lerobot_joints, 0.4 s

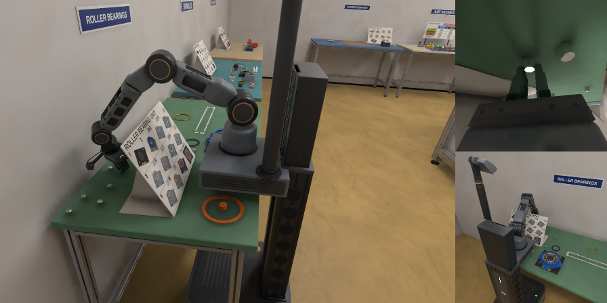R joints -13 56 87 -18 52 -35, 527 57 29, -17 -29 -94, 87 -49 -1, 17. Torso joints 585. Base. Camera 8 1005 677, 8 -87 -49, -99 -12 5
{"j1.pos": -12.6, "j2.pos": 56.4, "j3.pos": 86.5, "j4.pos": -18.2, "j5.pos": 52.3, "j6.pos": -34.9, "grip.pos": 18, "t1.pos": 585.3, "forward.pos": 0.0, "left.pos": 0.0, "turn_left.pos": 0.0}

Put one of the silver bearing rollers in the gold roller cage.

{"j1.pos": -12.5, "j2.pos": 54.3, "j3.pos": 87.2, "j4.pos": -17.7, "j5.pos": 53.8, "j6.pos": -34.9, "grip.pos": 9, "t1.pos": 585.3, "forward.pos": 0.0, "left.pos": 0.0, "turn_left.pos": 0.0}
